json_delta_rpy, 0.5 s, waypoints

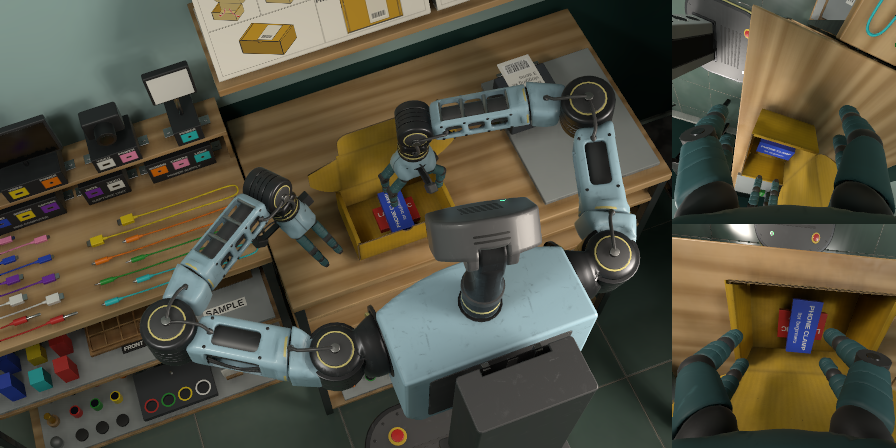R 439 -37 941, 1 1 -100, -9 100 1, 84, tips 18 -51 131, 19 49 132, -19 49 131, -19 -50 131. L 408 193 942, 0 -26 -96, 94 33 -9, 112, tips 19 66 132, 19 -66 131, -19 -66 131, -19 66 131. Base. Camera -409 298 2504, 46 -9 -88, -33 -94 -8

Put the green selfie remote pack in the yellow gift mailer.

{"right": {"position": {"x": 7.1, "y": -199.2, "z": 0.5}, "rotation": {"roll": -0.6, "pitch": 0.2, "yaw": 35.1}, "grip": 0.79, "thumb": {"thumb_x": 0.0, "thumb_y": -2.2, "thumb_z": -0.2}, "index": {"index_x": 0.0, "index_y": 3.3, "index_z": -0.2}, "middle": {"middle_x": 0.0, "middle_y": 3.4, "middle_z": -0.4}, "ring": {"ring_x": 0.0, "ring_y": -3.2, "ring_z": -0.3}}, "left": {"position": {"x": -0.1, "y": -1.1, "z": 0.2}, "rotation": {"roll": 0.1, "pitch": -0.1, "yaw": 0.0}, "thumb": {"thumb_x": 0.0, "thumb_y": -0.1, "thumb_z": 0.0}, "index": {"index_x": 0.0, "index_y": 0.1, "index_z": 0.1}, "middle": {"middle_x": 0.0, "middle_y": 0.1, "middle_z": 0.1}, "ring": {"ring_x": 0.0, "ring_y": -0.1, "ring_z": 0.1}}}
